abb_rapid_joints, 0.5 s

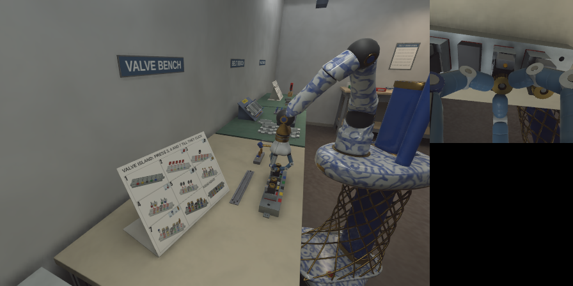R joints -40 36 -43 124 44 36 108, 435 24 93, 1 0 -100, -80 -60 -1, 20, tips 0 -18 131, 18 7 131, -15 7 131. Torso joints 594. Base. Camera 834 800 565, -12 -92 -38, -99 13 1
MoveAbsJ [-40.3,36.2,-43.3,124.0,43.7,35.7,108.2], vmax, fine, tool0;
g_MoveTo 20.0;
Set_thumb [0.0,-17.9,131.3];
Set_index [18.2,6.7,131.5];
Set_middle [-15.0,7.0,131.2];
Set_torso [593.8];
Set_base [0.0,0.0,0.0];

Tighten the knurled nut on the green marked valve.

MoveAbsJ [-39.9,36.5,-43.0,124.1,44.0,35.6,108.0], vmax, fine, tool0;
g_MoveTo 28.6;
Set_thumb [0.0,-22.1,131.6];
Set_index [22.0,9.3,132.2];
Set_middle [-18.5,9.8,131.2];
